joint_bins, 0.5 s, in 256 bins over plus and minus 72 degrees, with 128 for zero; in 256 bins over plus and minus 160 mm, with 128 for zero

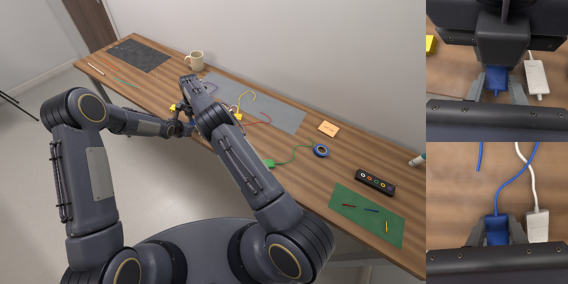R joints -26 86 -43 31 24 75 49, 656 -20 15, -2 -2 -100, -63 -78 3, 38. L joints -6 61 3 91 -29 -9 -8, 626 4 19, 56 -45 -70, -63 -78 0, 38. Torso joints 527. Camera 46 -11 710, 56 -9 -82, -16 -99 0

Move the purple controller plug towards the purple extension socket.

128 127 128 128 128 130 128 115 128 125 128 130 128 129 128 115 128
